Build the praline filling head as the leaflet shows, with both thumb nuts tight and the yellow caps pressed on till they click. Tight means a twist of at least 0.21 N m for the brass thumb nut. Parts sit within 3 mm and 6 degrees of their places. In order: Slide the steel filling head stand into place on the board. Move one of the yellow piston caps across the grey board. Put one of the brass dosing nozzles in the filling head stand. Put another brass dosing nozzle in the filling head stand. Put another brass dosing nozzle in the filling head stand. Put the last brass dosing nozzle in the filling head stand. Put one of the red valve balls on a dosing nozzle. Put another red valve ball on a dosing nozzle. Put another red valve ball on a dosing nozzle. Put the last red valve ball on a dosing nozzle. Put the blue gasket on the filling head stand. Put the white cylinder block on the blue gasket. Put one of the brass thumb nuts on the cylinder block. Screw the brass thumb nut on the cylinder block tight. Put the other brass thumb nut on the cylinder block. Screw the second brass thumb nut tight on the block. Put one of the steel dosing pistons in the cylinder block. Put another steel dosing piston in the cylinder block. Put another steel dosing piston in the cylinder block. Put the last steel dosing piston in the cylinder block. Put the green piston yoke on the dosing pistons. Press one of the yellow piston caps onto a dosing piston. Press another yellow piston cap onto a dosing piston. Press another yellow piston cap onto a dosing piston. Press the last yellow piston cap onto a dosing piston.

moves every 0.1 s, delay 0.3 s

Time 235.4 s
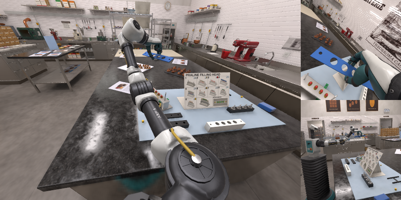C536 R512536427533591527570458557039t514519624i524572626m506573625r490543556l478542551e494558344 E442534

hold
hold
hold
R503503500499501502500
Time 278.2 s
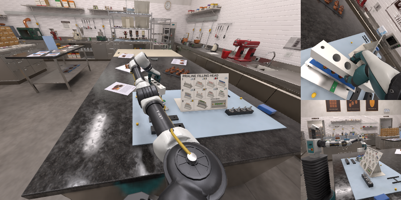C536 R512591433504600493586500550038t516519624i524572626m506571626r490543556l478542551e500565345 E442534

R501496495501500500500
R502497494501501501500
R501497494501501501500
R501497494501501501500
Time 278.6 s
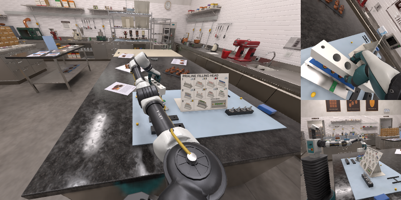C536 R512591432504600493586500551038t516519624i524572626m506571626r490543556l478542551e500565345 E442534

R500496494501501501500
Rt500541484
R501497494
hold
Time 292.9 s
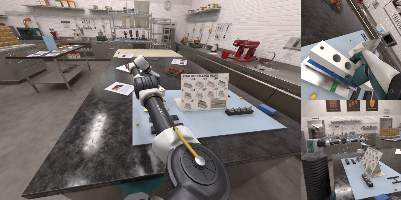C536 R512596433506599490588499547037t515519624i525572626m507572626r490543556l478542551e498553345 E442534

R502495495
R504495496
R506495496
R504496494
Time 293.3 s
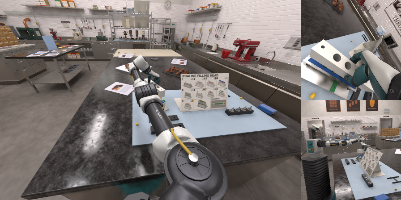C536 R512596432507599490587499549038t516519624i525572626m507572626r490543556l478542551e498562345 E442534

R502496492
R501497492
R501497493
hold
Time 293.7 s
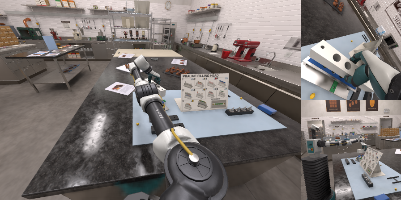C536 R512596432507599490587499549038t516519624i525572626m507572626r490543556l478542551e499563345 E442534

hold
R502497494501500500500
R501498495502499500500
R502501495502499501500
R502502495
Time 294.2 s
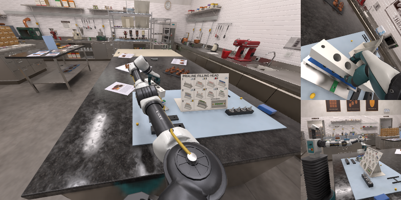C536 R512596432507599490587499549038t516519624i525572626m507572626r490543556l478542551e499565345 E442534

R502505495
R501506496500500500500
R501506496
R501505495
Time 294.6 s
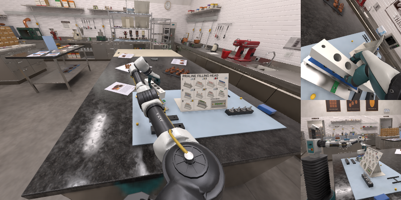C536 R512598432506600493587499550038t516519624i525572626m507572626r490543556l478542551e501571345 E442534

R501502495
hold
hold
hold
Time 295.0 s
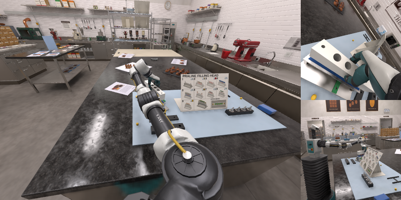C536 R512602432506600493587499550038t516519624i525572626m507572626r490543556l478542551e502573345 E442534

R501499496
R501503495500499500500
R501506495
R502506496
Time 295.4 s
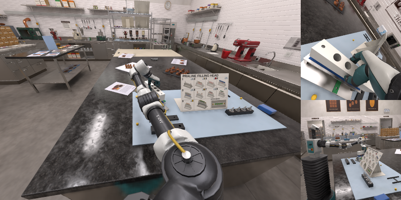C536 R512603432506600493587499550038t516519624i525572626m507572626r490543556l478542551e502573344 E442534

R501504496
R501502495t500540485m498477489
R501501495
R501501495
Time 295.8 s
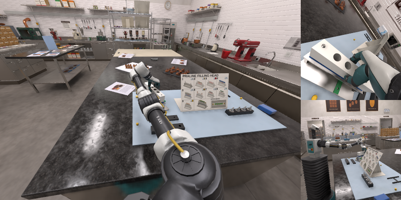C536 R512606432506600492587499550038t516519624i525572626m507572626r490543556l478542551e502576344 E442534

hold
hold
hold
R502499495t499531491i498484496m499483493
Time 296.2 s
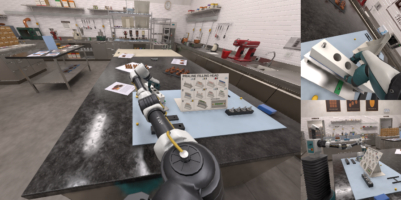C536 R512608432506600493586499550038t516519624i525572626m506571626r490543556l478542551e503577344 E442534

Rt499511498i499494499m500494498
Rt500499500i500501500m500501500
R501499496t500497500i500503500m500503500
R501499496t499496500i500505500m500504500
R500497496t499498500i500503500r500499502l500499501
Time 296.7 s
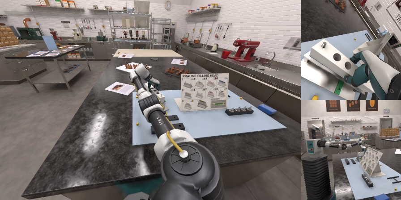C536 R512608432506600493586498550040t517518624i525573626m507573626r490543556l478542551e503578344 E442534

R501489497t499500500i499500500m500501500r500498503l501498502
R499479497t499503500m500499500r500499503l500499502
R494468494500496500500t499504500i499498499m500498499r500497504l501499505
R487462489501491500500r500499506
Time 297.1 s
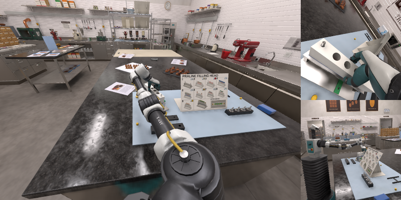C536 R512607432506600492586499550047t516515624i524577626m507576626r490542558l478541552e503577345 E442534

R480465485501485501500l500500503
R475473482500482501500t500501500r500501503l500500502
R472482481500480501500r500500502l500500502
R472487482500479501500
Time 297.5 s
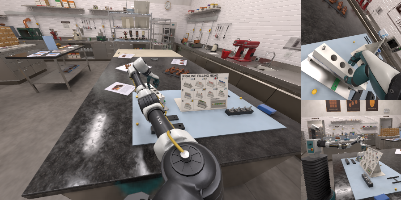C536 R507594429506600494580498559041t515518625i524575625m507575625r490540564l478540557e503577344 E442534

R473491483500480501500
R472493482500480501500l500499501
R472495482500480501500
R471496482500480501500l501499501
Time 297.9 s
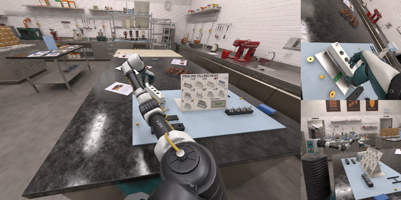C536 R496589423507600496561499580041t515519625i524575625m507574625r490540566l478540559e504585343 E442534

R472496482500480501500
R472497482500480501500
R472497482500480501500
R472498483500480501500
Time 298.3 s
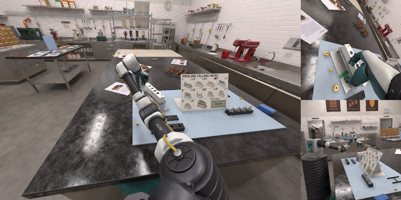C536 R485588417507600498536499593041t515519625i524575625m507574625r490540566l479539560e504590340 E442534

R472498483500480501500
R472498482500480501500
R472498482500480502500
R473498482500480502500
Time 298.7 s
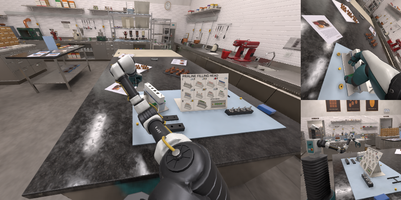C536 R473588410506600500509499600041t515519625i524575625m507574625r490540566l479539560e503594338 E442534

R472498483500480501500
R472498483500480501500
R471498483500480501500
R472499482499480501500
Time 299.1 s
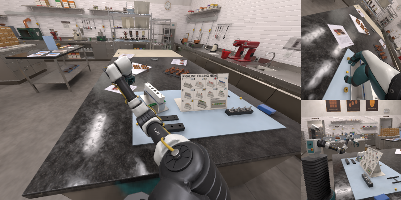C536 R462588404504600502481499598041t515519625i524575625m507574625r490540566l479539560e500597336 E442534

R472500482499480501500
R472501482500480501500
R472502483500480501500
R472502483499480501500
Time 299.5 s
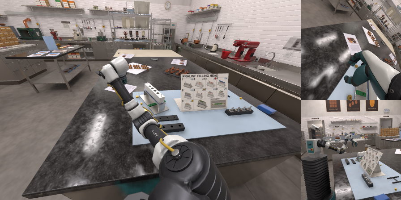C536 R450589397503600502455500589041t515519625i524575625m507574625r490540566l479539560e496598334 E442534

R472504483499480501500
R473505483500480501500
R473508482500480501500
R472509482499480501500
